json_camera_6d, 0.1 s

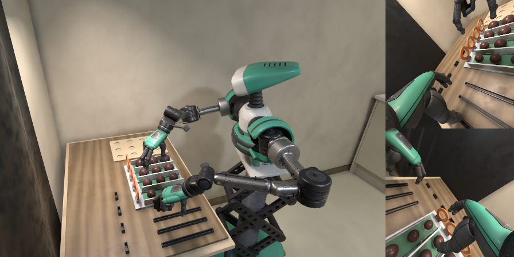R -165 144 1121, -11 91 39, -65 23 -72, 80, tips 15 -1 124, 24 94 125, 7 94 125, -10 40 66, -21 40 59. L -81 299 956, -14 87 47, 97 22 -13, 71, tips 14 -4 125, 24 -90 126, 7 -89 125, -10 -40 66, -21 -39 59. Base. Camera 1681, 4 -89 -45
{"right": {"position": [-0.165, 0.144, 1.121], "rotation": [0.748, 0.335, -0.573, -0.655, 0.229, -0.720], "gripper": 0.080, "thumb": [0.015, -0.001, 0.124], "index": [0.024, 0.094, 0.125], "middle": [0.007, 0.094, 0.125], "ring": [-0.010, 0.040, 0.066], "little": [-0.021, 0.040, 0.059]}, "left": {"position": [-0.081, 0.299, 0.956], "rotation": [0.217, -0.434, 0.875, 0.966, 0.222, -0.130], "gripper": 0.071, "thumb": [0.014, -0.004, 0.125], "index": [0.024, -0.090, 0.126], "middle": [0.007, -0.089, 0.125], "ring": [-0.010, -0.040, 0.066], "little": [-0.021, -0.039, 0.059]}, "base": [0.000, 0.000, 0.000]}

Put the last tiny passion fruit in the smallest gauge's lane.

{"right": {"position": [-0.154, 0.125, 1.160], "rotation": [0.748, 0.332, -0.574, -0.655, 0.235, -0.718], "gripper": 0.080, "thumb": [0.015, 0.000, 0.124], "index": [0.024, 0.095, 0.125], "middle": [0.007, 0.094, 0.125], "ring": [-0.010, 0.040, 0.065], "little": [-0.021, 0.039, 0.060]}, "left": {"position": [-0.081, 0.299, 0.957], "rotation": [0.217, -0.433, 0.875, 0.966, 0.222, -0.130], "gripper": 0.071, "thumb": [0.015, -0.003, 0.125], "index": [0.024, -0.090, 0.126], "middle": [0.007, -0.090, 0.125], "ring": [-0.010, -0.040, 0.065], "little": [-0.021, -0.039, 0.058]}, "base": [0.000, 0.000, 0.000]}
